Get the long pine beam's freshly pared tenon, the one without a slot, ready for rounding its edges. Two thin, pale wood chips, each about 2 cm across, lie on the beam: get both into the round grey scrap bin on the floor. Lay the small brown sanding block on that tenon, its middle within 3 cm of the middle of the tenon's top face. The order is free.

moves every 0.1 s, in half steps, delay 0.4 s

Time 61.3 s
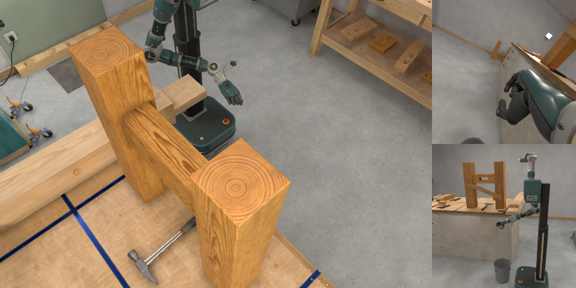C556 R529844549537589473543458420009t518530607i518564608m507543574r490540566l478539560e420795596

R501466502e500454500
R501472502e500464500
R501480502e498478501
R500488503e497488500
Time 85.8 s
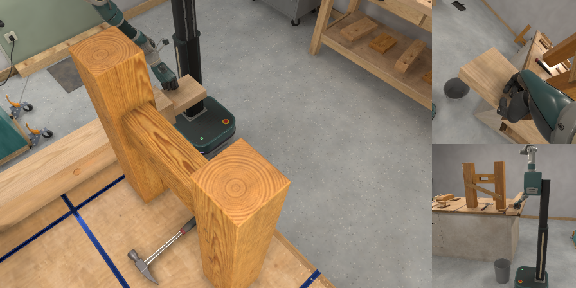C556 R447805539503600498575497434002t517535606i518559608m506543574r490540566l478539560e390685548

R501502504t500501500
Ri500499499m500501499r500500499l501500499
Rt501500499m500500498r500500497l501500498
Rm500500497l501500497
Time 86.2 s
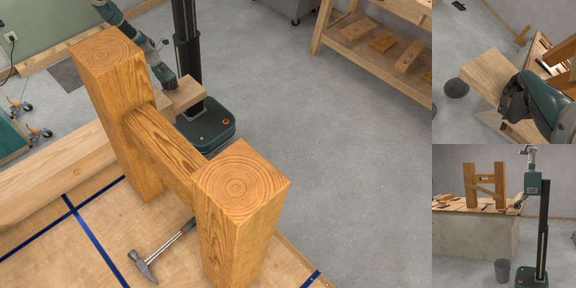C556 R447805540503600498575496434000t517536606i519554608m506543574r490540566l478539560e390685548

Rt500502500i500498500m500500497r500500497
R502502503
hold
hold
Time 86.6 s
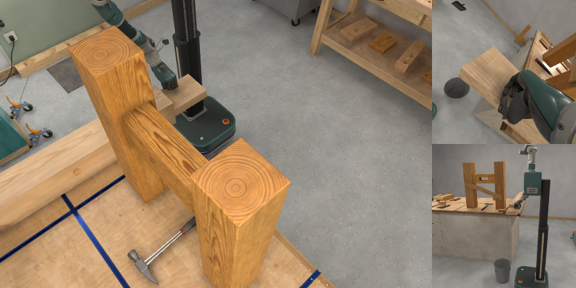C556 R446805540503600498575497434000t517536606i519554607m506543572r490540564l479539558e390685548

R501500502
R503496500
R504488499
R508482497
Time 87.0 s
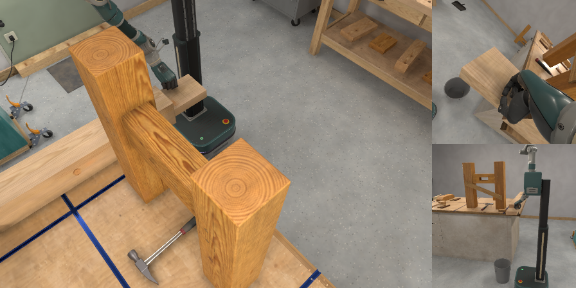C556 R446805540503600498575497434000t517537606i519553607m506544570r490540562l479539556e390685548

R508476494t501502499i500498500m500500499r500501499l500501499
R510474493
R510476493
R508480494
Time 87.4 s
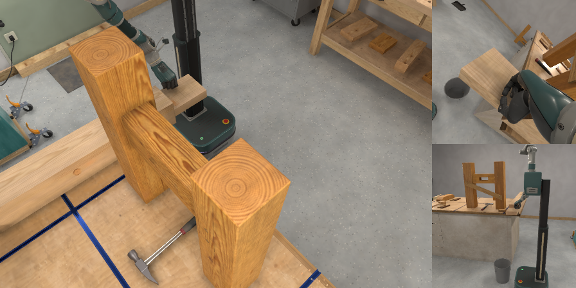C556 R447803540503600498575497434000t517537607i519553607m506543570r490540562l479539556e390683548

R506488498
hold
hold
hold
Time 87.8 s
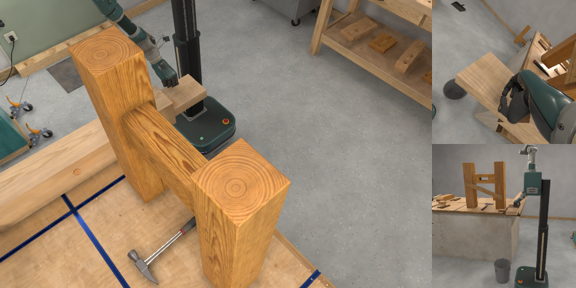C556 R448799538503600498576497435000t517537607i519552608m506543569r490541561l479540556e390679549

R516482495499500498500
R535466486498502497500
R567464469498504494500
R591474458497504492500
R605484450496504491500
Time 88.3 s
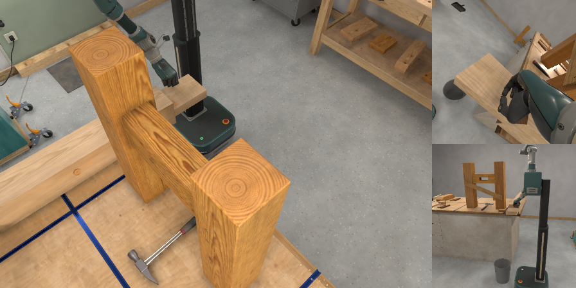C556 R449797537503600498575496434000t517537607i519552608m506543569r490541561l479540556e391678550

R607488449496506491500
R610492449496506491500
R611492451496504491500
R608492450496504491500
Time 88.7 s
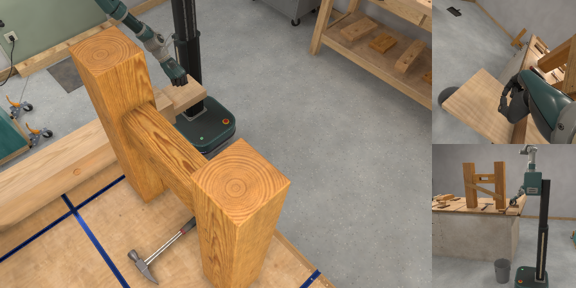C556 R465792530507600496574491433000t517537607i519552608m506543569r490541561l479540556e392681547

R605490450496506491500
R606490452497506492500
R609492452497504492500
R610494454494502492500
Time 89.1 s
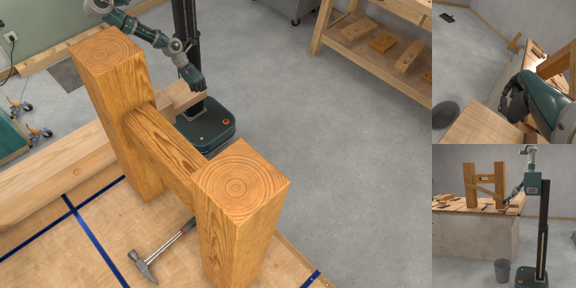C556 R487790519513599493571486431000t517537607i519552608m506543569r490541561l479540556e391706545

R610496456494502492500
R611500461494504492500
R611504468496506491500
R611512478496506491500
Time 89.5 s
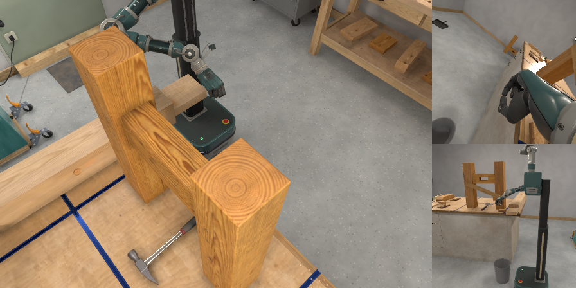C556 R508788509518598491567480429000t517537607i519552608m506543569r490541561l479540556e401737545

R612520485496504491500
R613530497494504492500
R610536506494506492500
R608542516496506491500
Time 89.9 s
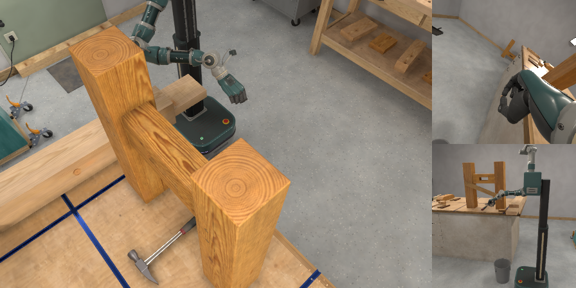C556 R531789501524596488564475427000t517537607i519552608m506543569r490541561l479540556e423754543

R606546520496504491500
R605548526494504492500
R605548526494506492500e599526538
R603550527496506491500
